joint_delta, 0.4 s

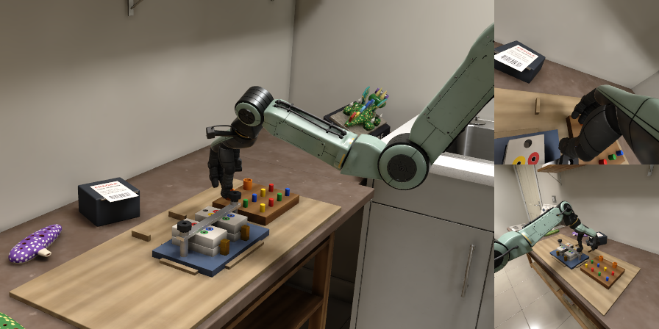R joints -28 23 85 -26 -82 44, 673 226 908, 0 0 -100, 95 -32 0, 47, tips 29 22 149, 30 87 150, 8 88 149, -13 48 79. Torso joints 713. Base. Camera -458 1141 1477, 71 -62 -33, -64 -76 5

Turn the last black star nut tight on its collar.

R520438593579528348495t491504500i500501500m500500500r500500500 B500500499
